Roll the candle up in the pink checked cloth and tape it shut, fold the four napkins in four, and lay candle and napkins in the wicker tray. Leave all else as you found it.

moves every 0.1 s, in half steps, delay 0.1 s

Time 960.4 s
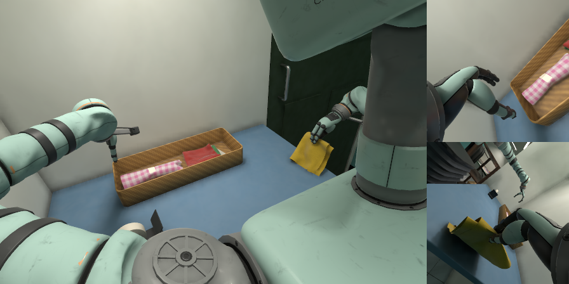C534 R583620423461592497416464461000t512532606i517544606m505542607e644599369 L416591386485598512542517411068t513501605i518420605m503420605e414545287

R480458494504500496500
R479458495504500496500
R476458495503500494500
R475460497501500496500
R475462497503500497500
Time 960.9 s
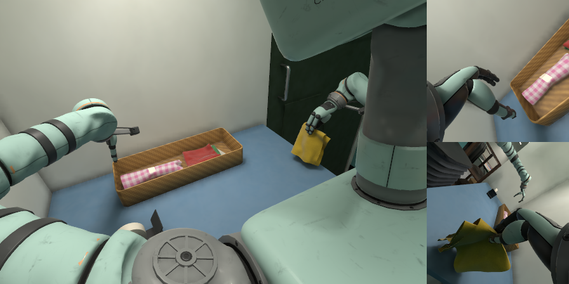C534 R577609422467594500414470460000t512532606i517544606m505542607e644593372 L416591386485598512542517411068t513501605i518420605m503420605e414545287

R475464497
R473466498501500499500
R473470498501500499500
R472472497
R469476497
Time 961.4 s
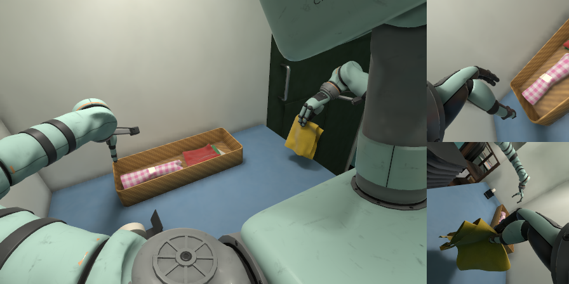C534 R570601422469595502413472459000t512532606i517544606m505542607e641589376 L416591386485598512542517411068t513501605i518420605m503420605e414545287

R468476498501502501500
R466476499
R466478499503500500500
R465480501
R463480502501500501500
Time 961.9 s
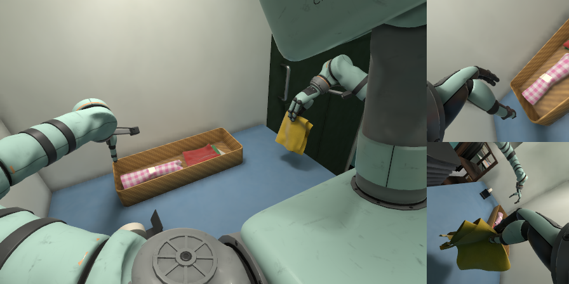C534 R560595423469595503413473459000t512532606i517544606m505542607e636587381 L416591386485598512542517411068t513501605i518420605m503420605e414545287

R462478501
R460480502
R460482502501502501500
R460480502
R459482504501500501500
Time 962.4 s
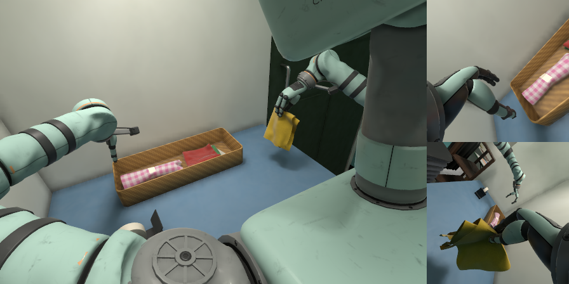C534 R549591424468595504413473460000t512532606i517544606m505542607e629586386 L416591386485598512542517411068t513501605i518420605m503420605e414545287

R460484502
R477490500
hold
R501496499
hold
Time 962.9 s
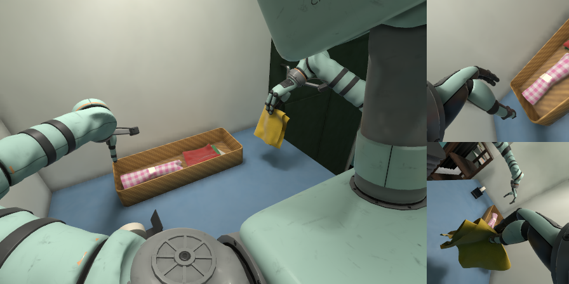C534 R542589425468595504413472459000t512532606i517544606m505542607e623585390 L416591386485598512542517411068t513501605i518420605m503420605e414545287

hold
R500498497
hold
hold
R499496499
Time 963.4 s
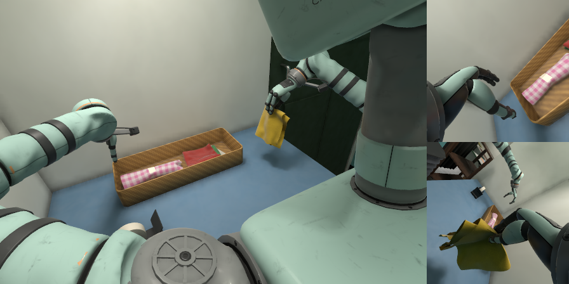C534 R542589425468595504413472459000t512532606i517544606m505542607e622585390 L416591386485598512542517411068t513501605i518420605m503420605e414545287

R483492500
R466490502
R458490502503500500500
R458490502
R459490501501502501500
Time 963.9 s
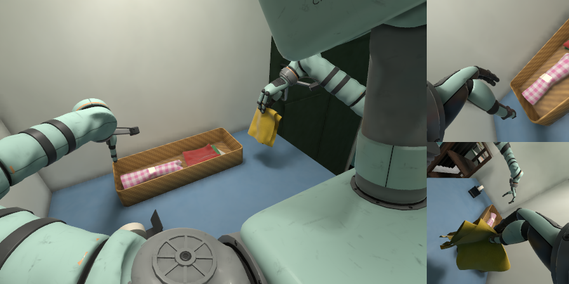C534 R534587426468595505413473459000t512532606i517544606m505542607e617584392 L416591386485598512542517411068t513501605i518420605m503420605e414545287

R460492499
R460496499501500501500
R462496501
R462496501
R459498501501502501500
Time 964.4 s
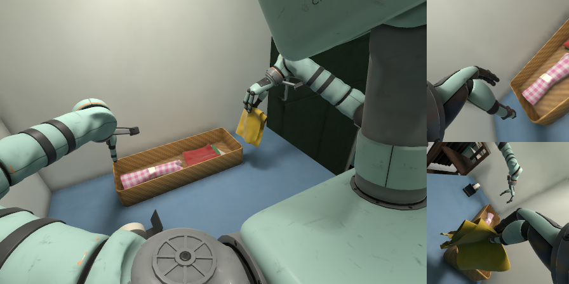C534 R523587426467594506413472459000t512532606i517544606m505542607e608583395 L416591386485598512542517411068t513501605i518420605m503420605e414545287

R459496501
R462496501501500501500
R460496499501500504500
R459498501
R459498501
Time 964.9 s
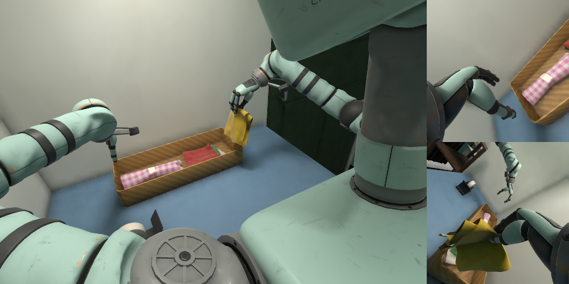C534 R511587427466594506413471460000t512532606i517544606m505542607e598583396 L416591386485598512542517411068t513501605i518420605m503420605e414545287

R460498499
R460496499500502503500
R460498499501502504500
R460498499501500504500
R460498499
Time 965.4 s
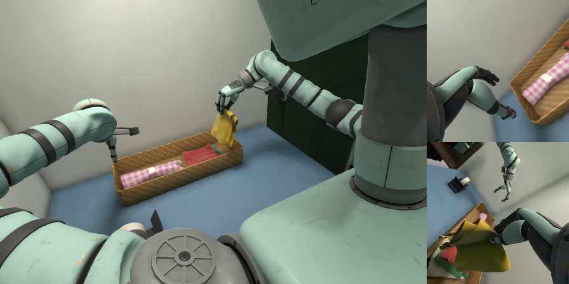C534 R499587428464593506414469460000t512532606i517544606m505542607e588582396 L416591386485598512542517411068t513501605i518420605m503420605e414545287

R459498498
R460498497500502503500
R462498498501502504500
R462498498501500504500
R463498497501500504500
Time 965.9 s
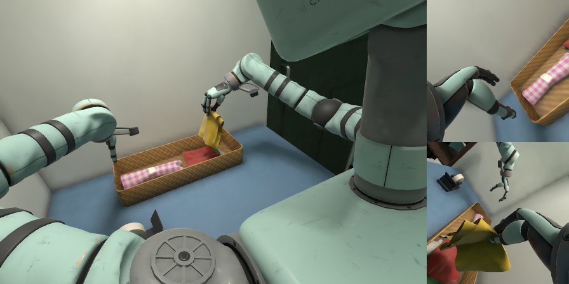C534 R487588428462592506414467460000t512532606i517544606m505542607e577580395 L416591386485598512542517411068t513501605i518420605m503420605e414545287

R465498495
R465500495500502503500
R463502494501502504500
R465508492
R468512492501500504500
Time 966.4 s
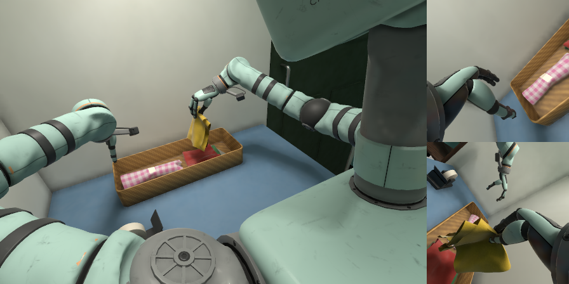C534 R476589427459591506415465460000t512532606i517544606m505542607e568578393 L416591386485598512542517411068t513501605i518420605m503420605e414545287

R470516492
R470516492500502503500
R477512494500502503500
R486508494
R494502494501500501500
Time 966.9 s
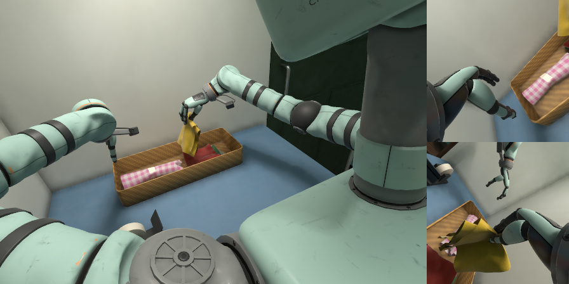C534 R467594426457590506416463461000t512532606i517544606m505542607e560578390 L416591386485598512542517411068t513501605i518420605m503420605e414545287

hold
hold
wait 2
R506496497
hold
R506496497
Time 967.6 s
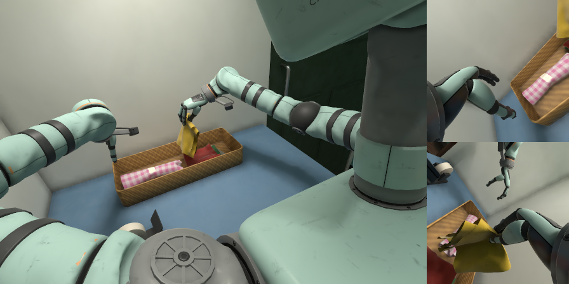C534 R467594426457590507416463461000t512532606i517544606m505542607e559578389 L416591386485598512542517411068t513501605i518420605m503420605e414545287

hold
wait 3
R500500497500500503500
R497504497499500504500
R492508497499500504500
R489512497498502507500
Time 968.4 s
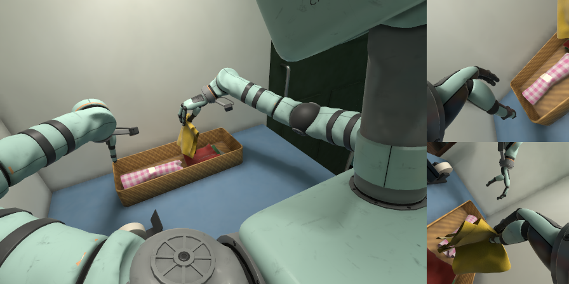C534 R466595426456589506416461461000t512532606i517544606m505542607e559579389 L416591386485598512542517411068t513501605i518420605m503420605e414545287

R490514496500502508500
R493516496498500507500
R494516497497500506500
R497516497499500504500
R501518499500500503500
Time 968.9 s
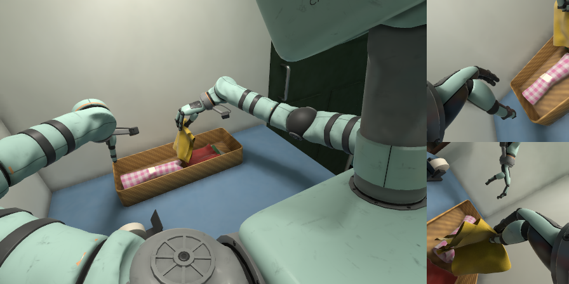C534 R462600425450587505419455462000t512532606i517544606m505542607e556581387 L416591386485598512542517411068t513501605i518420605m503420605e414545287

R504518499500500503500
R507518499500502503500
R508520500
R508520500499500501500
R508516500
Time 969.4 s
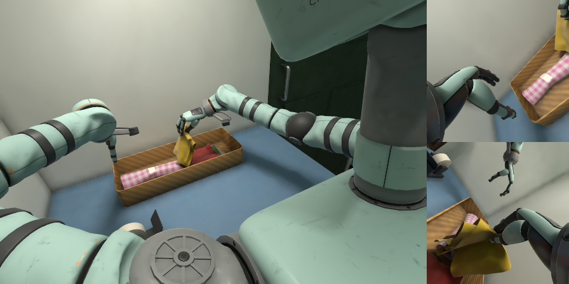C534 R462606426448586505419454463000t512532606i517544606m505542607e556584386 L416591386485598512542517411068t513501605i518420605m503420605e414545287

R513512502
R517510503501500499500
R521510505
R523510506501500499500
R523508506503500497500
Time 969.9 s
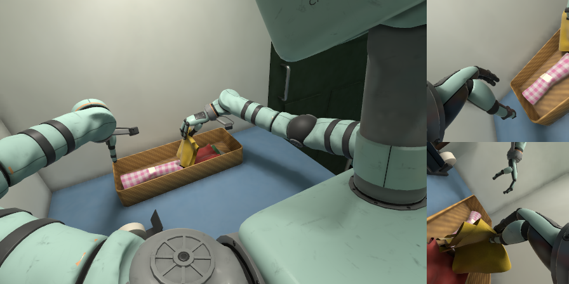C534 R465611427449586505419454463000t512532606i517544606m505542607e558586386 L416591386485598512542517411068t513501605i518420605m503420605e414545287

R523508506501500496500
R521508505501500496500
R521508505
R521508505503500497500
R521508505504500496500
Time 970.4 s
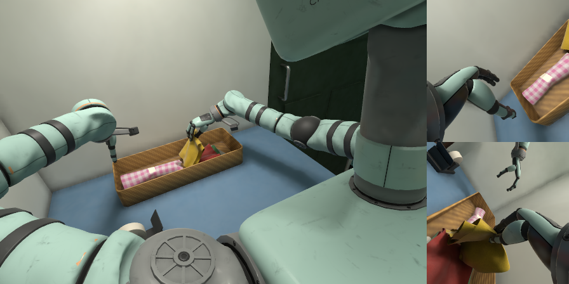C534 R470614430451587506418457462000t512532606i517544606m505542607e561588387 L416591386485598512542517411068t513501605i518420605m503420605e414545287

R521508505503500494500
R520508506503502494500
R520508506504502496500
R521508505504500496500
R521508505503500494500
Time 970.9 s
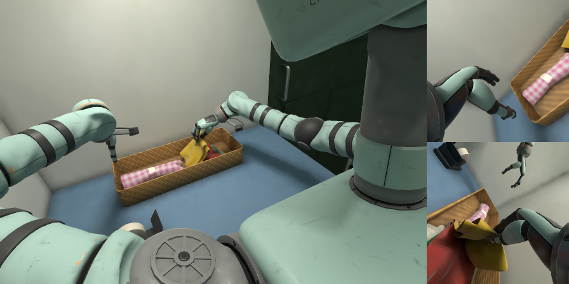C534 R475618432455589509416462461000t512532606i517544606m505542607e564590387 L416591386485598512542517411068t513501605i518420605m503420605e414545287

R521510505503500494500
R518510505503500494500
R518510505501500496500
R518510505501500496500
R520510506503500494500
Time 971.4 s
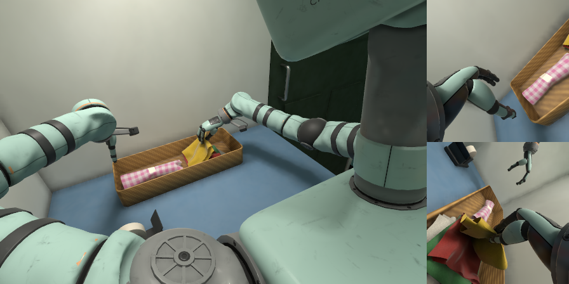C534 R480621434460591512414467460000t512532606i517544606m505542607e566591388 L416591386485598512542517411068t513501605i518420605m503420605e414545287

R520508503503500494500
R520510503503500494500
R518512505503500494500
R517512503501500496500
R517512503501500496500
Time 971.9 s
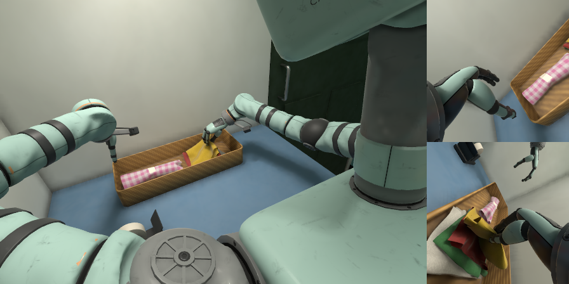C534 R484625437465593514413473459000t512532606i517544606m505542607e568592388 L416591386485598512542517411068t513501605i518420605m503420605e414545287

R515512504503500494500
R515512504503500494500
R516512502503500494500
R511510500
R508504500501500499500
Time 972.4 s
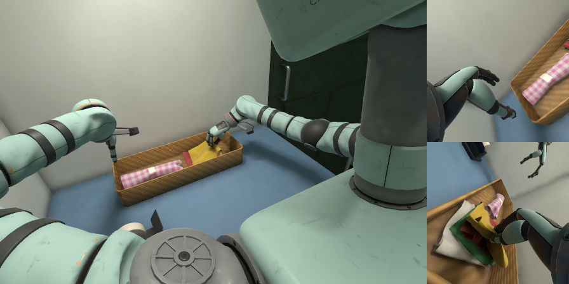C534 R488630438469594516411478459000t512532606i517544606m505542607e569592389 L416591386485598512542517411068t513501605i518420605m503420605e414545287

hold
hold
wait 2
R503498497t503522491i499487495m499491495
R503500497501500499500t502504497i500503499m498506498
R506500497t501483500i501521501m498524501
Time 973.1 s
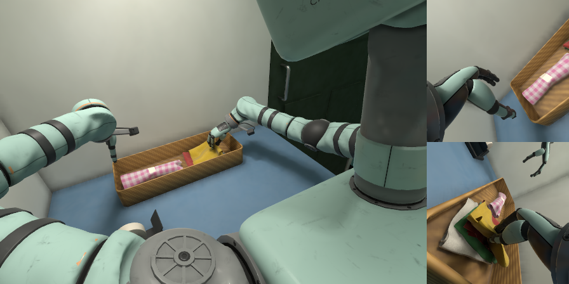C534 R489632439470594517411479459000t512532606i517545606m505542607e569592388 L416591386485598512542517411068t513501605i518420605m503420605e414545287

R506500497501500496500t501475499i501523500m499527499
R506502497t500474499i500521499m499523498
R506502497503500497500t500486499i500512498m500511498
R507500499503500497500m500504499
R507498499501500496500t500499500
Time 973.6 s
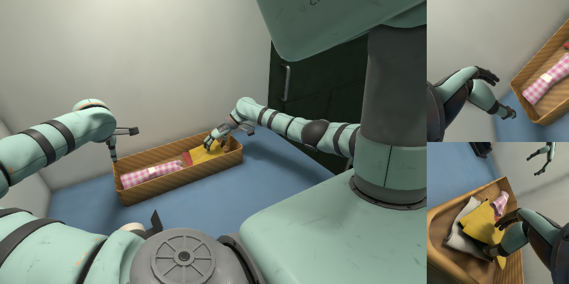C534 R490633439473595518411483458049t513508604i518569605m503571605e569593388 L416591386485598512542517411068t513501605i518420605m503420605e414545287

R507496499501500496500
R508496500501500496500
R508496500
R508496500503500497500
R511496500503500497500
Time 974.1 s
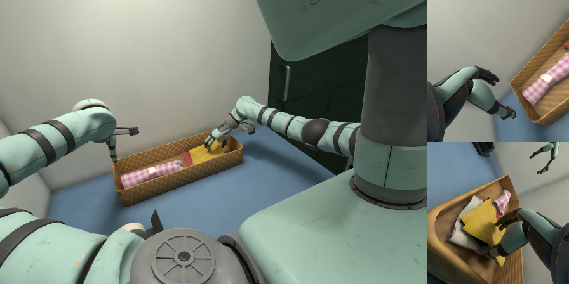C534 R491633440477595519410487458051t513508604i518571605m503571605e569592389 L416591386485598512542517411068t513501605i518420605m503420605e414545287

R513496502501500496500
R511496500501500496500
R511496500
R508496500501500499500
R507496499
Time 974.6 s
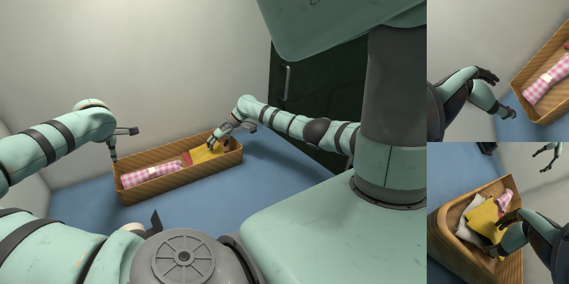C534 R494633441480596521410490458051t513508604i518571605m504571605e571592389 L416591386485598512542517411068t513501605i518420605m503420605e414545287

hold
R504498499
hold
hold
R504486496t500498500i500502500m500502500
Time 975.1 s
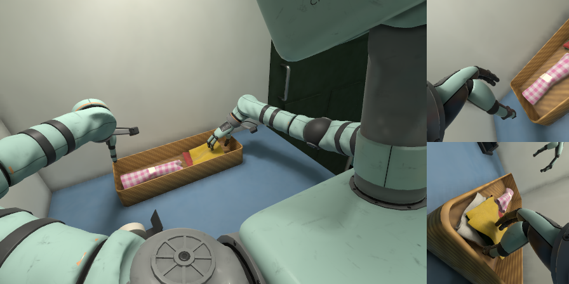C534 R494633441480596521410491458051t513508604i518571605m504571605e571592389 L416591386485598512542517411068t513501605i518420605m503420605e414545287

R506474497t500492500i500508500m500508500
R510462499t500491500i500509500m500509500
R514454497
R517450495t500496500i500503500
R520448495499502499500
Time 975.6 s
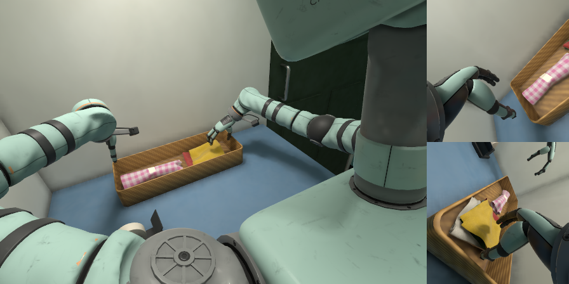C534 R496625441480596521410491458068t513499605i518580605m503580605e574590391 L416591386485598512542517411068t513501605i518420605m503420605e414545287

R523450489497502500500m500501500
R526450486
R529456486496502501500e532488510
R531462486
R536466485
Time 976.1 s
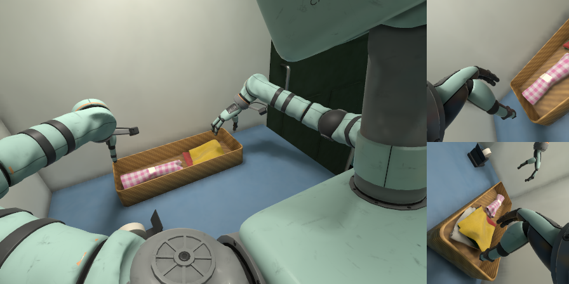C534 R502612438480596520409490460070t513498605i518581605m503581605e583588394 L416591386485598512542517411068t513501605i518420605m503420605e414545287

R537470484496500501500
R540474484
R544474482496500501500
R547476482
R548478481497500500500
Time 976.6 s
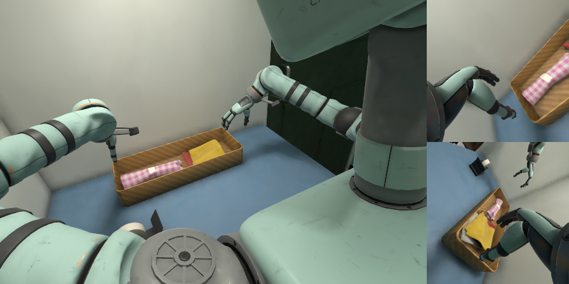C534 R513605434480596518409488461070t513498605i518581605m503581605e595588395 L416591386485598512542517411068t513501605i518420605m503420605e414545287

R550480480494500500500
R550480480
R550482480496500501500
R548482481496500501500
R548482481
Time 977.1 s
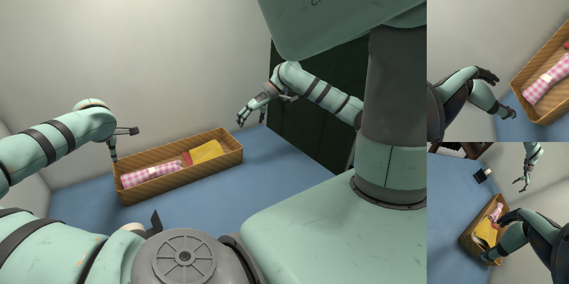C534 R526600428479597515409486462070t513498605i518581605m503581605e608587393 L416591386485598512542517411068t513501605i518420605m503420605e414545287

R547484480496500501500
R547484480
R547486480496500501500
R547486480494502500500
R546488478
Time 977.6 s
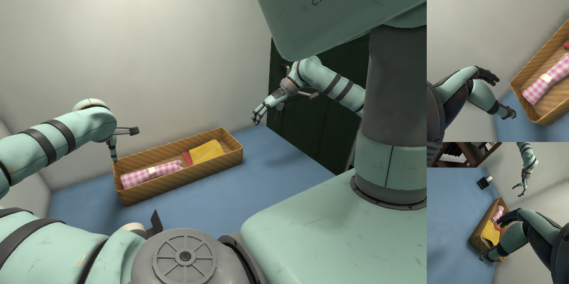C534 R539596423478597513409484462070t513498605i518581605m503581605e621586390 L416591386485598512542517411068t513501605i518420605m503420605e414545287

R546488478496502501500
R543488481
R534492484
R524494488497500500500
R513496493
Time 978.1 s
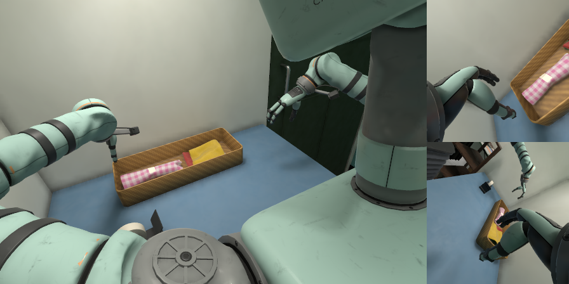C534 R550594418478597511408483464070t513498605i518581605m503581605e633584385 L416591386485598512542517411068t513501605i518420605m503420605e414545287

hold
hold
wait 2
R499498499
hold
hold
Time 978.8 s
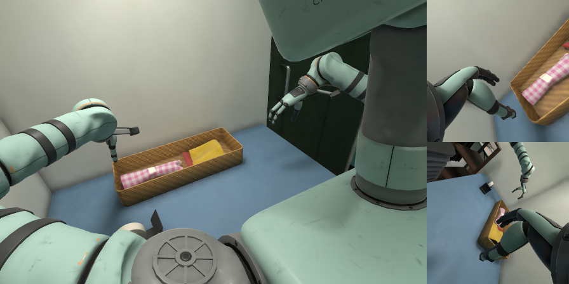C534 R551594418478597510408483464070t513498605i518581605m503581605e634584384 L416591386485598512542517411068t513501605i518420605m503420605e414545287

hold
hold
hold
hold
hold
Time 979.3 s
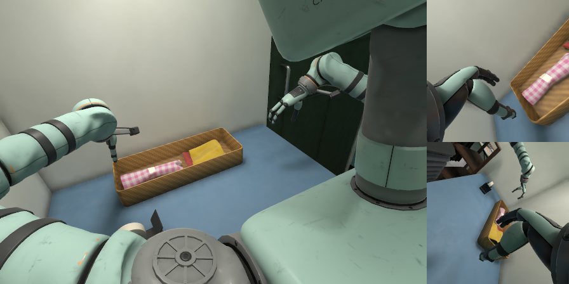C534 R551594418478597510408483464070t513498605i518581605m503581605e634584384 L416591386485598512542517411068t513501605i518420605m503420605e414545287

hold
hold
